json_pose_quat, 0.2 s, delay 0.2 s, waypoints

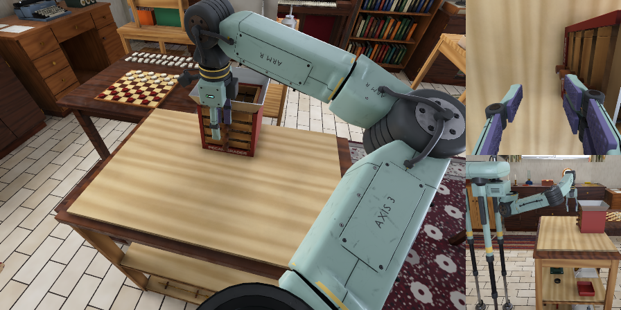R 669 165 181, 10 0 -100, 100 1 10, 52. Base. Camera 234 20 537, 68 17 -71, 25 -97 0
{"arm": {"position": [0.669, 0.165, 0.181], "rotation": [0.033, 0.704, 0.708, 0.035], "gripper": 0.052}, "base": [0.000, 0.000, 0.000]}

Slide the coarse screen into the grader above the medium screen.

{"arm": {"position": [0.650, 0.160, 0.181], "rotation": [0.034, 0.704, 0.708, 0.037]}, "base": [-0.001, 0.000, 0.000]}
